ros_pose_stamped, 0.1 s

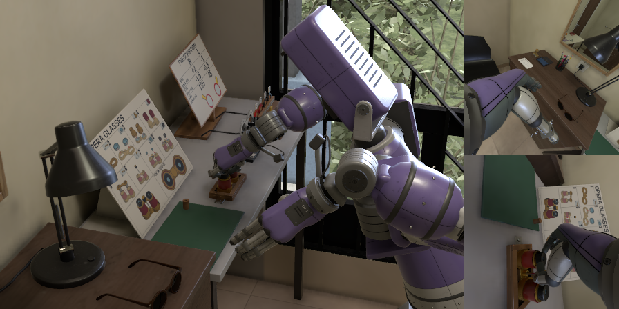R 485 -363 62, 31 -46 -83, 83 56 0, 13, tips 17 27 107, 17 65 109, 7 45 63, -10 43 56. L 296 363 382, 48 -57 -67, -62 -76 20, 96, tips 15 12 123, 21 -106 124, 4 -106 125, -13 -107 122. Base. Camera 162 1536 1169, 14 -87 -48, -99 -14 -2
right_pose: {position: {x: 0.4846, y: -0.3627, z: 0.0618}, orientation: {x: 0.447, y: 0.846, z: -0.135, w: 0.256}}
right_gripper: {position: 0.0129}
right_thumb: {thumb_x: 0.0168, thumb_y: 0.0272, thumb_z: 0.1071}
right_index: {index_x: 0.0173, index_y: 0.0652, index_z: 0.1087}
right_middle: {middle_x: 0.0066, middle_y: 0.0448, middle_z: 0.0625}
right_ring: {ring_x: -0.0099, ring_y: 0.0427, ring_z: 0.0556}
left_pose: {position: {x: 0.2963, y: 0.3631, z: 0.3824}, orientation: {x: 0.873, y: -0.269, z: 0.342, w: 0.222}}
left_gripper: {position: 0.0960}
left_thumb: {thumb_x: 0.0150, thumb_y: 0.0120, thumb_z: 0.1231}
left_index: {index_x: 0.0211, index_y: -0.1056, index_z: 0.1242}
left_middle: {middle_x: 0.0040, middle_y: -0.1062, middle_z: 0.1253}
left_ring: {ring_x: -0.0126, ring_y: -0.1069, ring_z: 0.1215}
base: {forward: 0.0000, left: 0.0000, turn_left: 0.000}

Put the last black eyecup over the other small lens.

right_pose: {position: {x: 0.4843, y: -0.3633, z: 0.0643}, orientation: {x: 0.452, y: 0.843, z: -0.136, w: 0.256}}
right_gripper: {position: 0.0155}
right_thumb: {thumb_x: 0.0168, thumb_y: 0.0246, thumb_z: 0.1071}
right_index: {index_x: 0.0173, index_y: 0.0660, index_z: 0.1087}
right_middle: {middle_x: 0.0066, middle_y: 0.0449, middle_z: 0.0628}
right_ring: {ring_x: -0.0098, ring_y: 0.0420, ring_z: 0.0563}
